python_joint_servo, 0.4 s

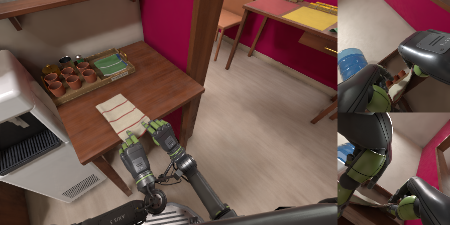R joints -4 -1 -19 81 155 -49 -158, 447 31 20, 79 60 -7, 1 10 99, 0, tips 16 39 125, 20 52 126, 6 43 67, -9 40 59, -21 40 53. L joints 10 18 -75 103 -83 -96 90, 391 87 -7, 80 33 -49, -46 -17 -87, 48, tips 15 -3 125, 15 -90 126, 6 -44 74, -10 -40 66, -21 -39 60. Torso joints 374. Base. Head -8 52. Camera 94 -10 535, 61 -9 -79, -14 -99 0
right.servo_j([-0.075, -0.023, -0.338, 1.418, 2.699, -0.858, -2.763])
right.gripper.move(0.000)
right.move_thumb(0.016, 0.039, 0.125)
right.move_index(0.020, 0.052, 0.126)
right.move_middle(0.006, 0.043, 0.067)
right.move_ring(-0.009, 0.040, 0.059)
right.move_little(-0.021, 0.040, 0.053)
left.servo_j([0.168, 0.310, -1.301, 1.789, -1.456, -1.683, 1.573])
left.gripper.move(0.048)
left.move_thumb(0.015, -0.003, 0.125)
left.move_index(0.015, -0.090, 0.126)
left.move_middle(0.006, -0.044, 0.074)
left.move_ring(-0.010, -0.040, 0.066)
left.move_little(-0.021, -0.039, 0.060)
torso.move(0.374)
base.move(0.000, 0.000, 0.000)
head.move(-0.140, 0.908)

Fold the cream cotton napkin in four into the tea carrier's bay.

right.move_thumb(0.017, 0.057, 0.119)
right.move_index(0.019, 0.035, 0.119)
right.move_middle(0.006, 0.045, 0.063)
right.move_ring(-0.010, 0.041, 0.056)
right.move_little(-0.021, 0.041, 0.051)
left.servo_j([0.199, 0.373, -1.251, 1.834, -1.361, -1.601, 1.615])
left.gripper.move(0.041)
left.move_thumb(0.015, -0.006, 0.124)
left.move_index(0.015, -0.088, 0.126)
left.move_middle(0.006, -0.044, 0.075)
left.move_ring(-0.010, -0.040, 0.067)
head.move(-0.142, 0.907)
